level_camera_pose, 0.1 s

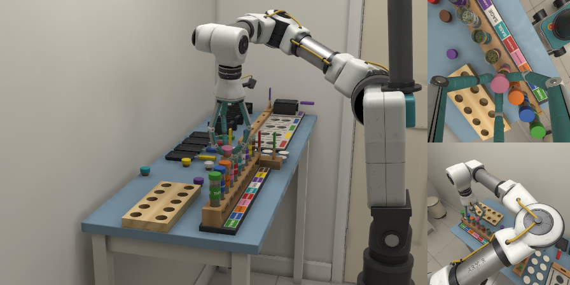R 35 453 1438, -3 99 12, 19 12 -97, 24, tips 0 -17 197, 16 10 198, -17 10 199. Base. Camera 1467, 0 29 96, 100 0 0
R509613610497599512519512403024t500500500i500500500m500500500 B500500500

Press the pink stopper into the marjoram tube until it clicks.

R510614608498599512519512403050t500536484i452473470m549470469
